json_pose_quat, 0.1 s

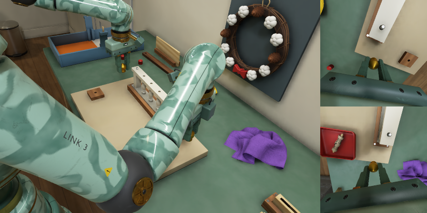R 447 -246 119, 0 -1 -100, 99 16 0, 25. L 532 172 95, 1 0 -100, -100 2 -1, 26. Base. Camera 73 -492 561, 55 54 -63, 73 -68 5
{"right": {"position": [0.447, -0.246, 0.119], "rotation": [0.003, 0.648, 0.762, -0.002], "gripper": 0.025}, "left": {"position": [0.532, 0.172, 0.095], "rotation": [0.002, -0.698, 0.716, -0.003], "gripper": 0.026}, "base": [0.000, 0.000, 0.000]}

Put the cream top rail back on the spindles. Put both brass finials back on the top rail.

{"right": {"position": [0.450, -0.240, 0.148], "rotation": [-0.001, 0.446, 0.895, -0.003], "gripper": 0.014}, "left": {"position": [0.532, 0.167, 0.131], "rotation": [-0.001, -0.814, 0.581, 0.001], "gripper": 0.015}}
